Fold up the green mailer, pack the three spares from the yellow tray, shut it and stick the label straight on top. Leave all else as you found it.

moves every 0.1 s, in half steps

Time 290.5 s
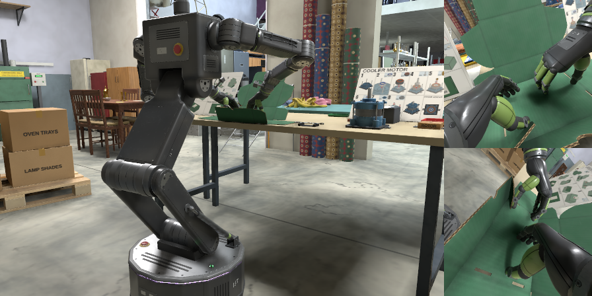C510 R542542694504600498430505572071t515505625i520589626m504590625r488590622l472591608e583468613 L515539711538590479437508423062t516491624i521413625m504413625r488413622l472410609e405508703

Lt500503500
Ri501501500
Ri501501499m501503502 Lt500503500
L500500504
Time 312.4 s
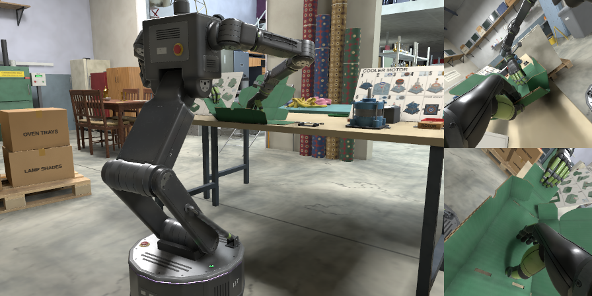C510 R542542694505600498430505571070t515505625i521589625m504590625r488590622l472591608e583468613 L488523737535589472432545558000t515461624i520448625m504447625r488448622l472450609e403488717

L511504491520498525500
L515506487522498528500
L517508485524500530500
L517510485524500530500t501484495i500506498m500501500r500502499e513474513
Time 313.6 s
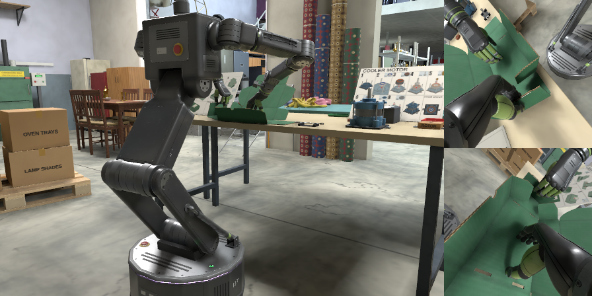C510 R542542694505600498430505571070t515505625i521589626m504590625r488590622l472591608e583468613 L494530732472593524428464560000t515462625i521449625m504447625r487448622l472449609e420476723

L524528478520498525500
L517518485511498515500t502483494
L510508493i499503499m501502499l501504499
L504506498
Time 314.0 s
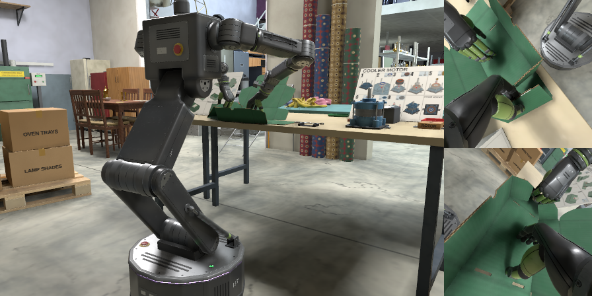C510 R542542694505600498430504571071t515505625i521590626m504590625r488590622l472591608e583468613 L497533729462586532433450555000t514463625i521449625m504448625r487448622l472447610e427476723

Ri500499500
Lm500501499
hold
Rm501503502
Li500502499
L502504500t502486496r500501499l501503499
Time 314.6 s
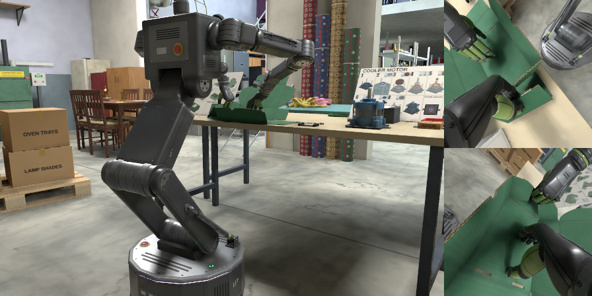C510 R542542694505600498430505572070t515505625i521589625m504590625r488590622l472591608e583468613 L497533729462587532433450555000t514463625i521449625m504448624r487448622l472447610e427476723

L498494502496500496500t501495499i500501500m500501500r500501500l500501500
Rm502503502 L494482504493500492500t500501500i500499500m500499500r500499500l500499500
L492476507491498491500t500503500i500497500m500497500r500497500l500497500
L491474509489498489500t500505500i500495500m500494500r500495500l500494500
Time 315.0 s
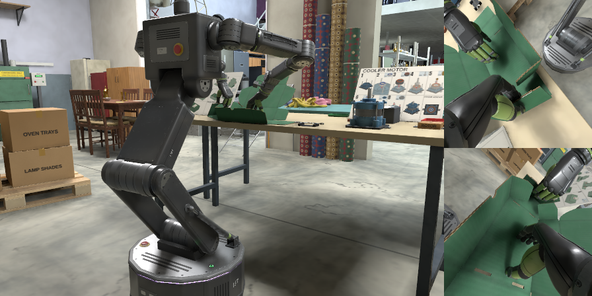C510 R542542694505600498430504571070t515505625i521589625m504590625r488590622l472591608e583468613 L496530730466589529431455557003t514466625i521448625m504447624r487447622l472446610e424476723

Rm501503502 L491474509487500483500t500515499i500483501m500483501r500484500l500479499e466492505
L489474509482500479500t501522498i500481501m500478501r500480500l500477499
L489472511480500477500t501521496i500481500m500484500
L489470509478500476500t501508499m500491500r500490500l500492499
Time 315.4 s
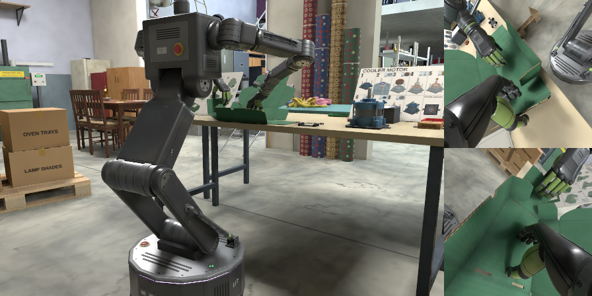C510 R542542694505600498430504571070t515505625i521589625m504590625r488590622l472591608e583468613 L494524732482597516425476562048t515489623i521426625m504425625r487426622l472422610e416475724

L491460509480500477500t500498500
L491452509482500479500
L491442509485500481500t500496501
Rm501502502 L490440507487500485500
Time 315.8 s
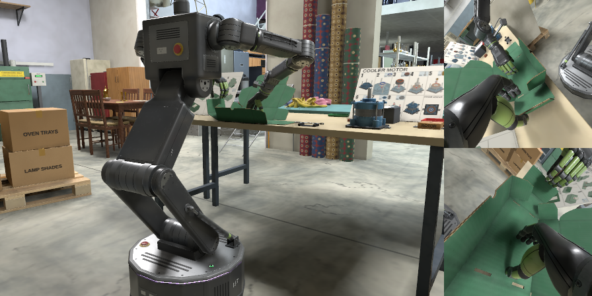C510 R542542694505600498430504572070t515505625i521589625m504590625r488590622l472591608e583468613 L492513733498600503423496564047t515485624i521423625m504423625r487423622l472420609e409475724

L494460504491500491500
hold
Ri499500500
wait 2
Rm500503502
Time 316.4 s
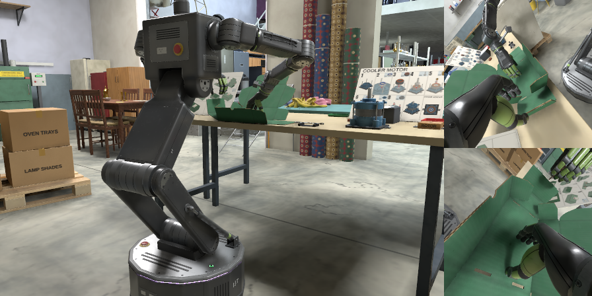C510 R542542694505600498430505571070t515505625i521589625m504589625r488590622l472591608e583468613 L492510733500600500423500564046t515484625i521423625m504423625r487423622l472420609e408474724

R503516484t500503500i500498500m500500501r500498500l500498501 Lt500505500i500495500m500495500r500494500l500496500
R503488484t500513500i500493500m500496500
R508460479490502495500t501524498i500487500m501491500r500498500 L513488489l500496500
R520436472496508498500t502529495i500484499m501488499e516460469 L532466467502498502500
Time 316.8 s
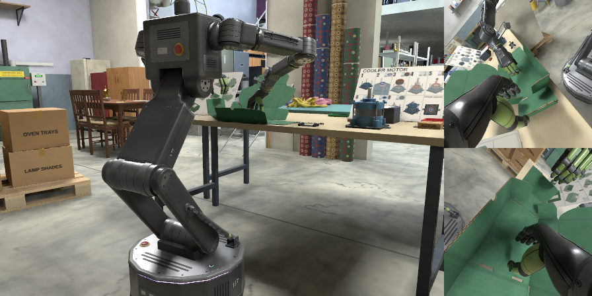C510 R543539692506600494431509572052t515517624i521582625m504586625r488588622l472590609e584465612 L493509733500600500423500564055t515488625i521418625m504418625r487417622l472416609e409474724

R533432455500512504500t500489500i500505500m500501500e520462442 L548464450504494504500
R546440440502516506500e520470416 L561484439504492506500
R548450440505520508500e513480411 L571500436504490506500e558494502
R542462447507526510500t499493500e507486413 L573506436504490506500e564494499
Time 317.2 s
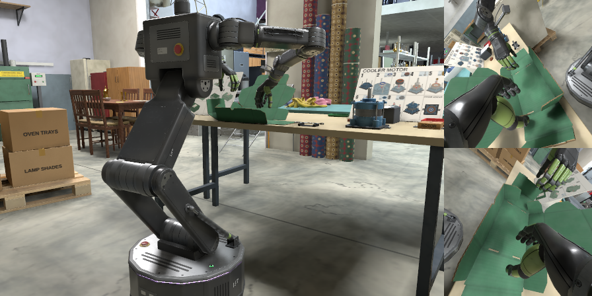C510 R553525679501600496442503581064t515508625i521586625m504587625r488588622l472589609e588458595 L508505720495600503419494558056t515489625i521418625m504418625r487417622l472415609e419472725

R533474455507532512500 L570508440504490506500e566496495
R521486464509538515500 L564512443502490504500e565502491
R514494471511540515500 L551520456502492502500e551506490
R512500471509542515500 L530540472502496502500
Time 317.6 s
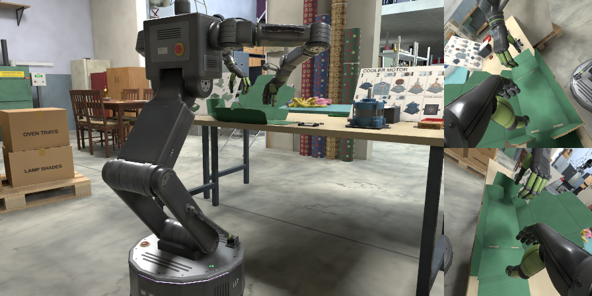C510 R558522672490599505468492594065t515507625i521587625m504587625r488588622l472589609e588457578 L522510709491599505416490553056t515489625i521418625m504418625r487417622l472415609e432471723

R510500471509542515500 L513554487502498500500
R510500473511542515500 L502564496
R510500473511542515500 L498566500
R508498471511542517500 L498568500
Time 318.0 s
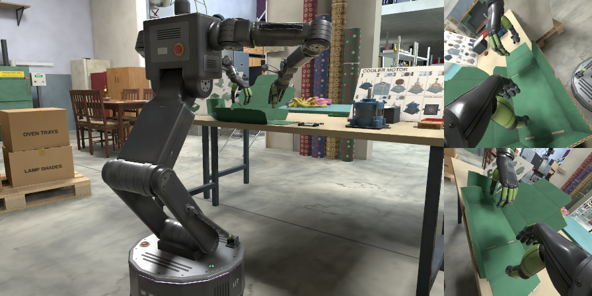C510 R560522666482597518501482598065t515507625i521587625m504587625r488588622l472589609e585457565 L523524708491599506415490552056t515489625i521418625m504418625r487417622l472415609e433478721

R508498471511544517500 L498568498
R510500471511544515500 L498566500
R510500473511542515500 L498562500
R508502473509542517500 L498556500
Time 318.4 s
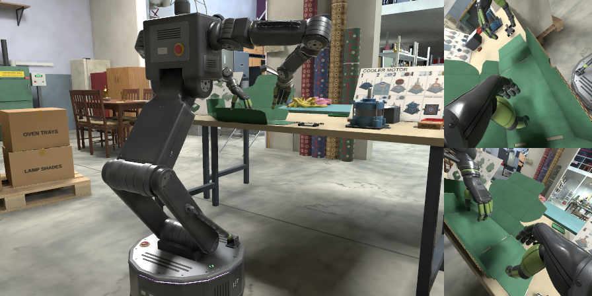C510 R563523661479592532534476591065t515507625i521587625m504587625r488588622l472589609e581457555 L523538708491599505415490552056t515489625i521418625m504418625r487417622l472415609e433485718

R508502471509544517500 L498548500
R508500471511544515500 L498540500e502512494
R506498479511534511500 L494534500
Li500496501
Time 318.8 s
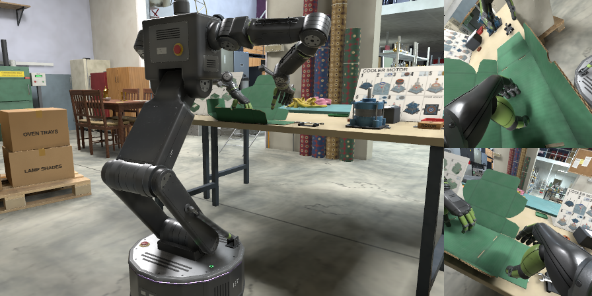C510 R564522656480587545560474576065t515507625i521587625m504587625r488588622l472589609e578455550 L524542707494600505415493552052t515489625i521422624m504421624r487417622l472415609e433488717

R500500502500504502500 Li500494502m499496501
hold
Li500492502m500495502
R492514497 Li500491502
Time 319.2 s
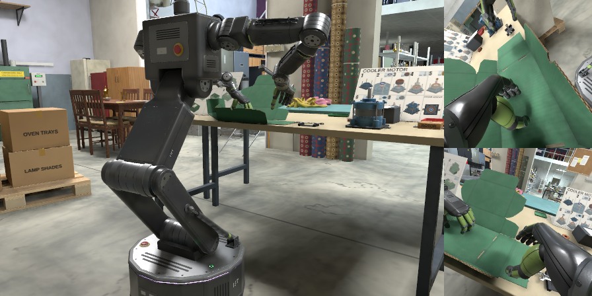C510 R564522656480587545560475576065t515507625i521587625m504587625r488588622l472589609e578455550 L524542707495600504415494553053t515489625i521422625m504420625r487417622l472415609e433488717

R477540484 Li500490502m500495502
R464558475 Li500489501m500495501
R458560475
R461550489 Li500488500
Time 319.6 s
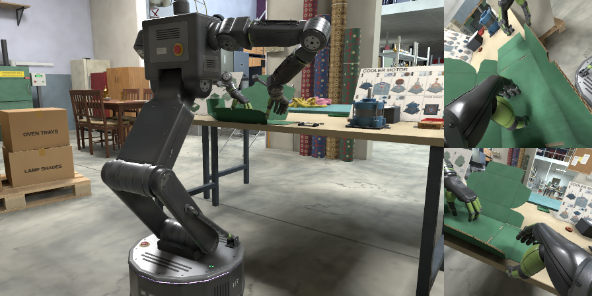C510 R556534650480587545560475576065t515507625i521587625m504587625r488588622l472589609e579458552 L523542708495600504415494553054t515489625i521421625m504418625r487417622l472415609e432488717

R463536509 Li500488500m500495501
R464524527 Li500487500
R463516535
R481508536498498500500e513522537 Li500486500
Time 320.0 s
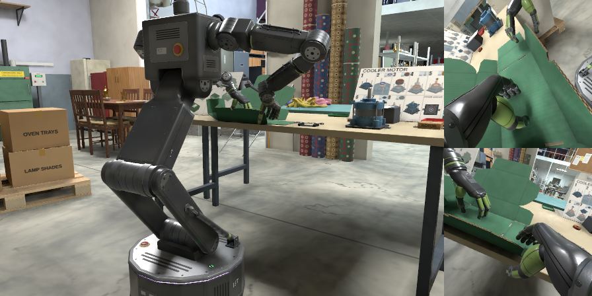C510 R548539656480587545560475576065t515507625i521587625m504587625r488588622l472589609e582467560 L523542708495600504415494553055t515489625i521420625m504417625r487417622l472415609e432488717

R512496529e510496521
R534486527e504486506 Li500486500
R540486525498500502500 Li499485500
R534488529496498502500
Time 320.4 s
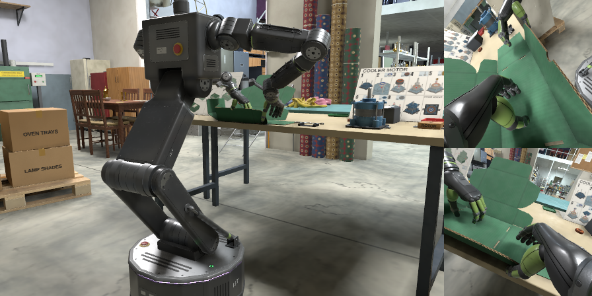C510 R554537661479587544560476577065t515507625i521587625m504587625r488588622l472589609e583466563 L523542708495600504415494553055t515489625i521420625m504417625r487417622l472415609e432488717

R527490538496498502500
R521490544496498502500 Li499484500m500497501
R519492545494498504500
R514494547494496504500t501501500 Li500483500
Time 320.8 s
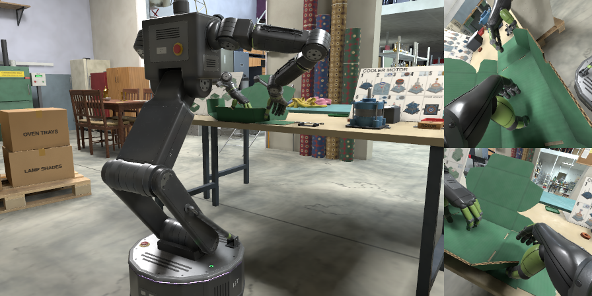C510 R558535669476588540559480578067t514505624i521587625m504587625r488588622l472589609e585465568 L523542708495600504415494553055t515489625i521420625m504417625r487417622l472415609e432488717

R504496548494496502500t501502500
R496498548492498503500 Li500482500
R492500547492498505500
R485500545494500504500t501502500 Lm500498501
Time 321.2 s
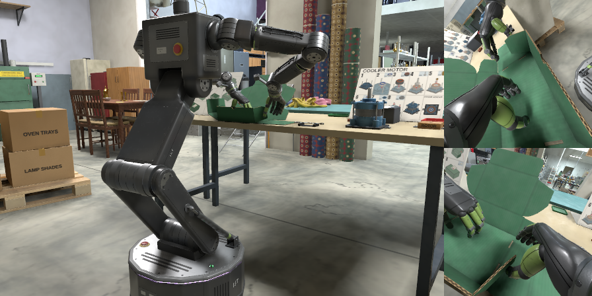C510 R557535679472590535557487581066t514506624i521587625m504587625r488588622l472589609e587466578 L523542708495600504415494553056t515489625i521419626m504416625r487417622l472415609e432488717

R479502540494506504500e504506556 Li499482499m500499501
R471502534494512502500t502502500 Li499481499
R466504529496514502500
R462506521498514502500t502502500
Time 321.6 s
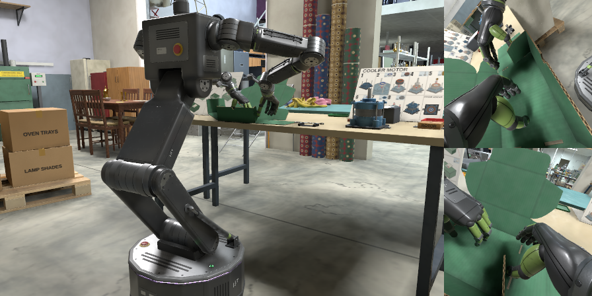C510 R550536686473590534564490576065t515507624i521587625m504587625r488588622l472589609e587469589 L523542708495600504415494553056t515489625i521419626m504416626r487417622l472415609e432488717

R459510513498514502500 Li499480498m500500501
R456512505498510502500
R458514499t501499500
R468510498
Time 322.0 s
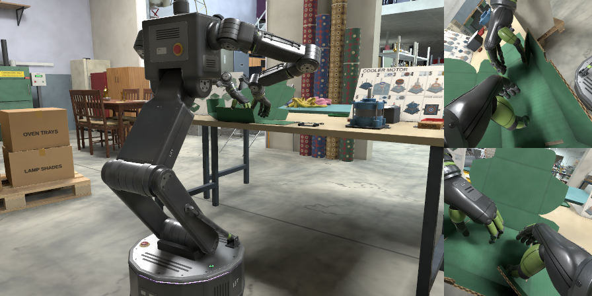C510 R542538687474590535568492572063t515509624i521587625m504587625r488588622l472589609e585475596 L523542708495600504415494553057t515489625i521417625m504417625r487417622l472415609e432488717

R486504499 L496534498505498510500m499501501
R498502500t501498500
Re500494506
Rt500497501 L494534500i500483499
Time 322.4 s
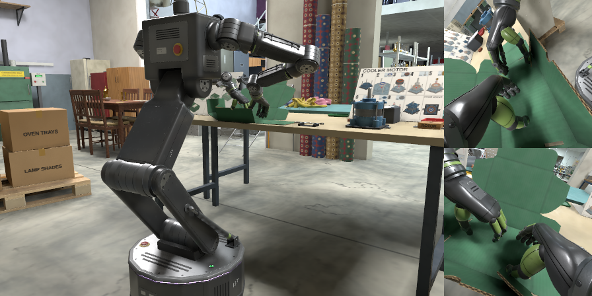C510 R539538687474590535568491572064t516508624i521587625m504587625r488588622l472589609e585476598 L523542708496600504415494553057t515489625i520417625m504418625r487417622l472415609e432488717

hold
R510498501
R524494504 Li501484499
R534490503t499499499
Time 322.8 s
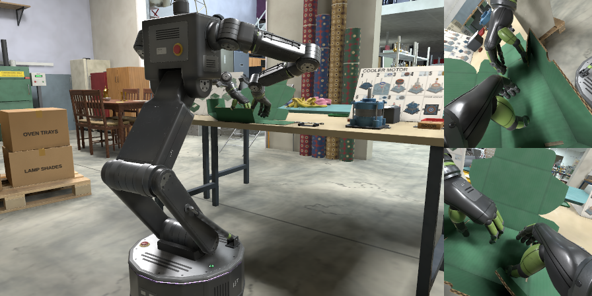C510 R542537687474590535568492572066t516506625i521587625m504587625r488588622l472589609e585474597 L523542708496600504415494553057t515489625i520416625m504417625r487417622l472415609e432488717

R538490503500498500500
R538492499500494500500
R536492493502490498500 Li501485499
R535494487502488498500t500501500
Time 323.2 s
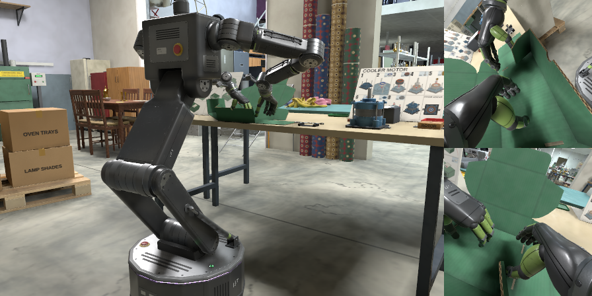C510 R550535686473590534564490576066t515506624i521587625m504587625r488588622l472589609e587470591 L523542708496600504415494553057t515489625i521416625m504417625r487417622l472415609e432488717

R533498483504488498500t500501500
R531498480504488498500
R528498476504490498500 Li502486500
R523498482502492500500
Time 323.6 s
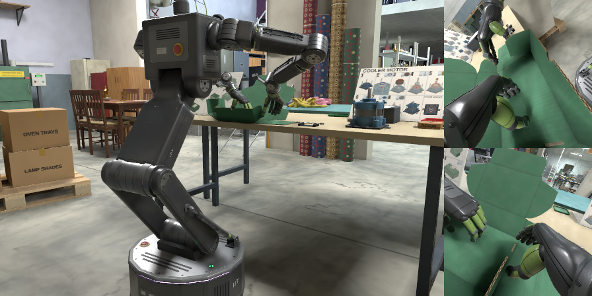C510 R556535681472590534558487581065t515507624i521587625m504587625r488588622l472589609e587467582 L523542708496600504415494552057t515489625i521417625m504418625r487417622l472415609e432488717

R509502491500496500500
hold
hold
R502500502 Li501486499m499500500
R502500502 Li501487499
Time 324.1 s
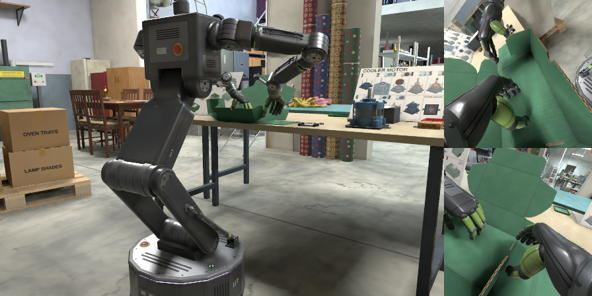C510 R557535680472590534557487581065t515507624i521587625m504587625r488588622l472589609e587466580 L523542708496600504415494552057t515489625i521417626m504418625r487417622l472415609e432488717

R515494485494502500500
R537482455484506501500e501458462
R551472432476510504500
R554470426472510504500
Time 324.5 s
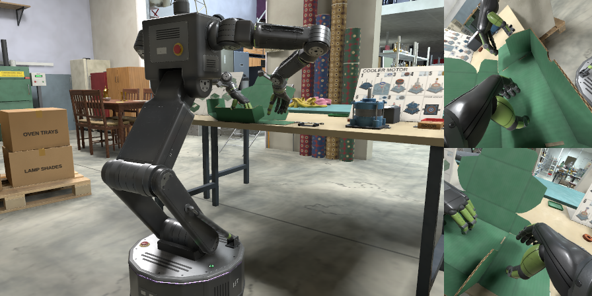C510 R562532674472592527559494580065t515507624i521587625m504587625r488588622l472589609e587459573 L524542708496600504415494552056t515489625i521417625m504418625r487417622l472415609e432488717

R552480448472508502500 Li501488500
R553492490474504502500 Lm500499501
R553506534476500500500 L492532501i501488501
R551516568478498498500
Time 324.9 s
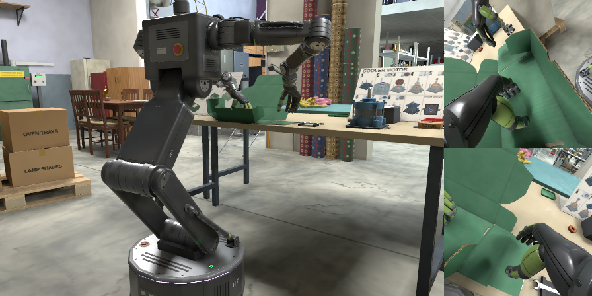C510 R575530667472596509563512577065t515507624i521587625m504587625r488588622l472589609e587455573 L524542708495600504415494552056t515489625i521417625m504418625r487417622l472415609e432488717

R545520583480498496500e513492613 Le508506495
R536524581482498495500
R518526571488498495500 Li500489500
R490530557
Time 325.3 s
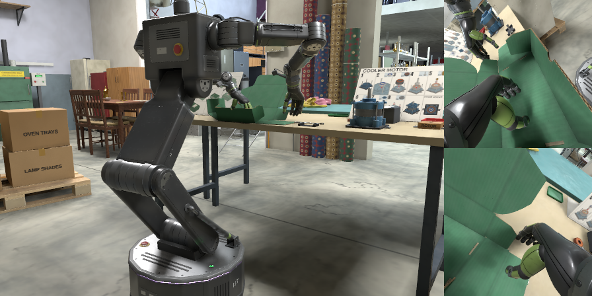C510 R582535683474597495562520576065t515507624i521587625m504587625r488588622l472589609e588455596 L524542708495600503415494552057t515489625i522417626m504418626r487417622l472415609e432488717

R476524530502500500500
R475508490508502503500 Li499489499
R477494468512502503500
R475488464514502503500 Li499490499
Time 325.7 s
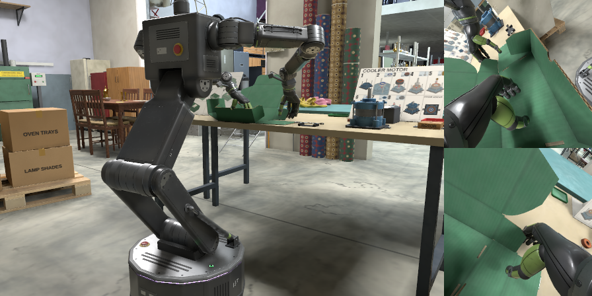C510 R578538685473596498562518576065t515507624i521587625m504587625r488588622l472589609e588457596 L524542708496600503415495552057t515489625i522417626m504418625r487417622l472415609e432488717

R470486470516502503500 Li499490500m500499500
R466484477516502503500
R463484483514504501500i500499500
R461484489514504501500
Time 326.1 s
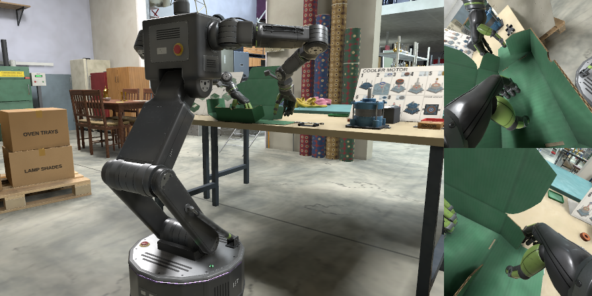C510 R570534679472595512564509576066t515507624i521587625m504587625r488588622l472589609e588458586 L524542708495600503415494552056t515489625i521417625m503418625r487417622l472415609e432488717

R458488495512502499500e499504488
R456490501512502497500e498506504 Li499491501m501498501
R457494509512502497500
R457498513510504497500
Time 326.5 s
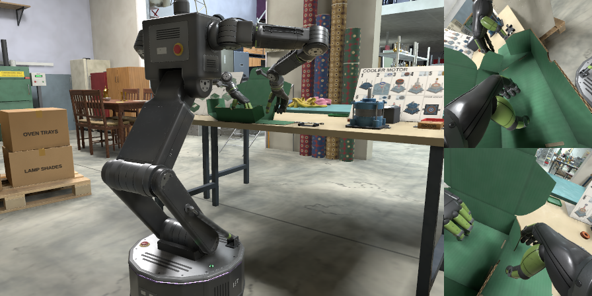C510 R561532679474594522566501575066t515507624i521587625m504587625r488588622l472589609e588460585 L524542708495600503415494552056t515489625i521417626m504418625r487417622l472415609e432488717

R459502517508504499500
R462506523508502499500i501498500
R466510527508502497500 Lm500499500
R470512532508502495500
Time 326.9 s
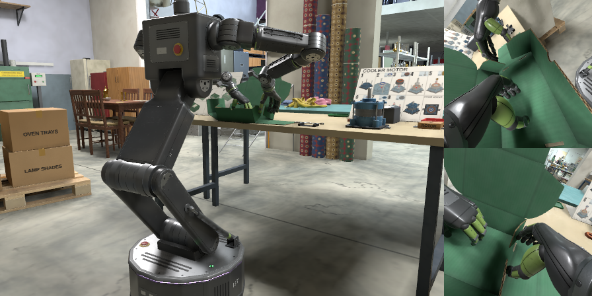C510 R552533684476593528568495573065t515507624i521586625m504587625r488588622l472589609e588465591 L524542708495600503415494552056t515489625i521417626m504417625r487417622l472415609e432488717

R477516536508504495500 Li500491500
R483518537506504496500
R487520539506502496500e491520543
R493524539506502496500 Li500491500
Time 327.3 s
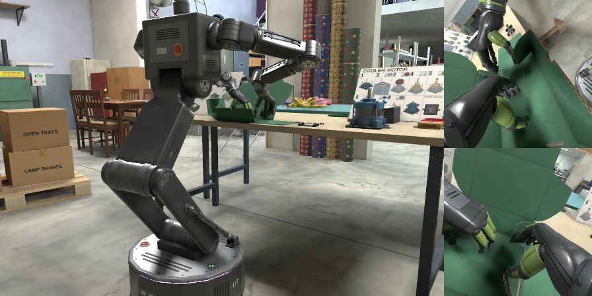C510 R549536690480592533569490572065t515507624i521585625m504587625r488588622l472589609e586471600 L524542708495600503415494552057t515489625i521417626m504417625r487417622l472415609e432488717

R498520530i500501500
hold
Lm499500500
R502500500i500502500
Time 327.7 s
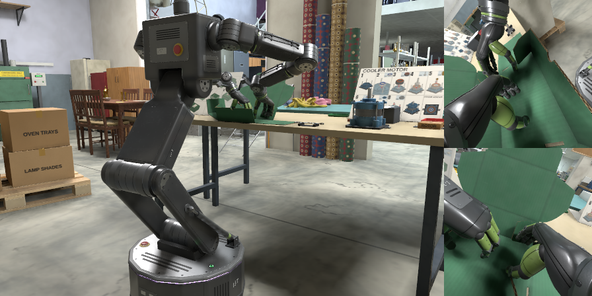C510 R548539695481592535569487571064t515507624i521586625m504587625r488588622l472589609e584473604 L524542708495600503415494552057t515489625i521417625m504417625r487417622l472415609e432488717

Ri500502501
Li500492500
R502496494t500499500 Lm500501501
R503488482498500500500i500501500
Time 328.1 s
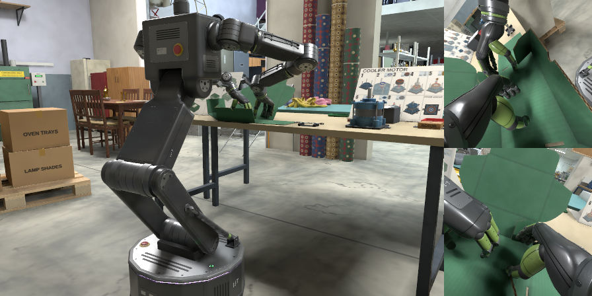C510 R548538695481592535569487571065t515507624i521587626m504587625r488588622l472589609e585473603 L524542708495600503415494552057t515489625i521417625m504417625r487417622l472415609e432488717

R506484473496498502500
R508482471496498504500i500501499
R508484471496498504500
R512486473494496504500i499500499
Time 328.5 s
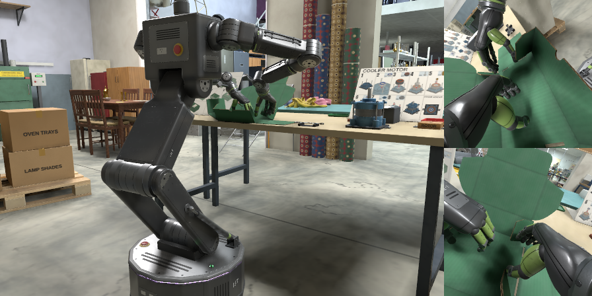C510 R549535689479592533569490572065t515508624i521587625m504587625r488588622l472589609e586470597 L524542708496600504415494552056t515489625i521418625m504418625r487417622l472415609e432488717

R516484475494496504500 Li501492501
R516478477496498504500
R514468479e506470469 Lm500500501
R515458483498500502500i501500500
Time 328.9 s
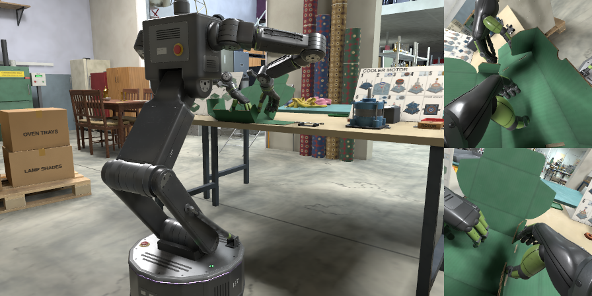C510 R552531684476592530568494573066t515507624i520587625m504587625r488588622l472589609e588464590 L524542708496600504415494552056t515489625i521418625m504418625r487417622l472415609e432488717

R519452483 Lm500499501
R526450472 Li500491501
R524462472
R511482487
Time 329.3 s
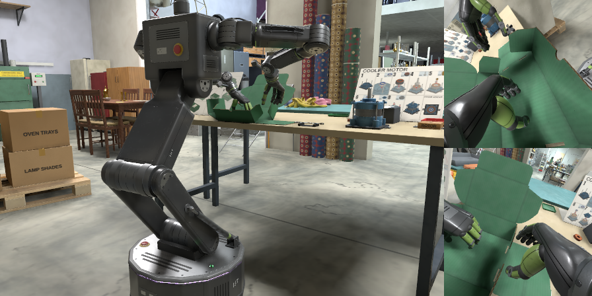C510 R557520677476593529568495573066t515507624i521587625m504587625r488588622l472589609e588458580 L524542708496600504415494552056t515489625i521418626m504418626r487417622l472415609e432488717

Li500491500m500499500
hold
hold
R502500502
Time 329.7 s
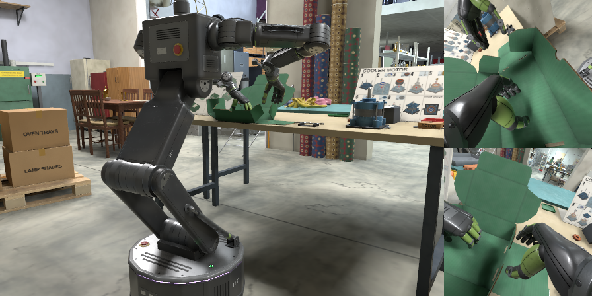C510 R557520677476593529568495573066t515507624i521587625m504587625r488588622l472589609e588458580 L524542708495600503415494552056t515489625i521418626m504417625r487417622l472415609e432488717

R504502498498496498500t500505500i500495500m500495500r500495500l500497500
R515508487491480493500t501511500i500493501m500497500l500495500
R528516474483464487500t500504500i500496500m500496500l500498500
R534518467479458484500t500513499i499492500m500496500l500499500
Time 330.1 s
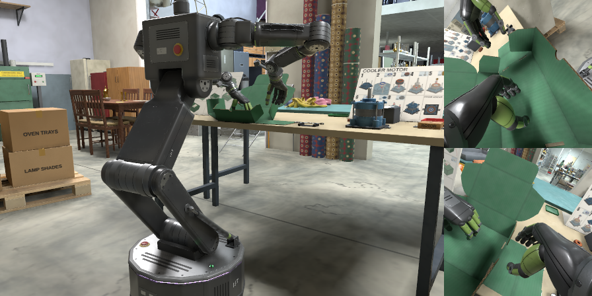C510 R560521675477595522560496580055t515513624i521582626m504583625r488583622l472585609e588456576 L524542708496600503415494552056t515489625i521417626m504417625r487417622l472415609e432488717

R534518467479458484500t499498500i500501500m500499500
R534520467479456484500t500496500i500502500
R531520465479456484500m500501500e500484494
R531520465479456484500e500484496 Li500492500e508504495
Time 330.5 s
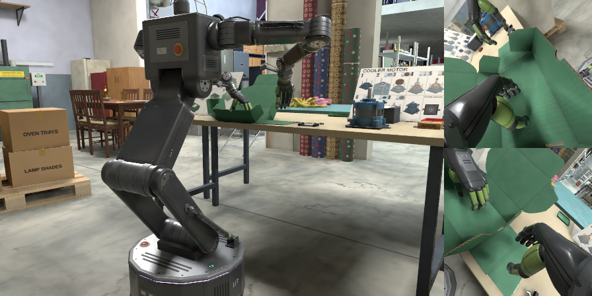C510 R568526665486599497527506596055t515513624i521582625m504582625r488583622l472585610e587453573 L524542708495600503415494552056t515489625i521417625m504417625r487417622l472415609e432488717

R532518469483456483500e500492494
R526514476495456488500e499500486
R523508484506456496500e496502478
R519504490514456501500e496506476
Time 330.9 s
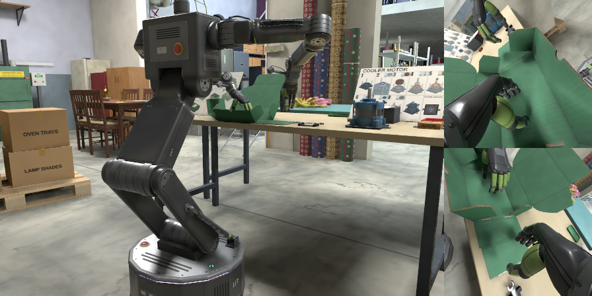C510 R574529659497599489499511599056t515512624i521582625m504582625r488583622l472585610e586452570 L524542708495600504415494552056t515489625i521418625m504418625r487417622l472415609e432488717

R518500495520456504500e494508478
R518498497523456506500e493514485
R518498499525456508500e495520490
R516500501525456510500
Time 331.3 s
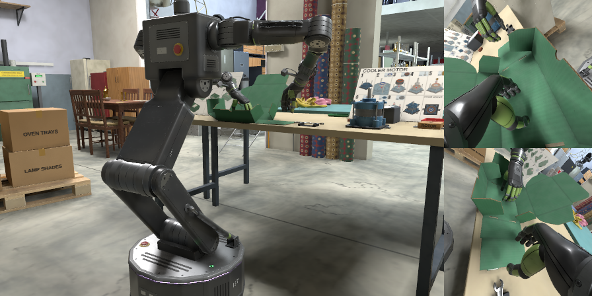C510 R578529658493600505463493593056t515512624i521582625m504582625r488583622l472585610e585455566 L524542708495600504415494552056t515489625i521418625m504418625r487417622l472415609e432488717

R516500501525458510500
R516502503525460508500
R514508503523464508500
R508522503519472507500
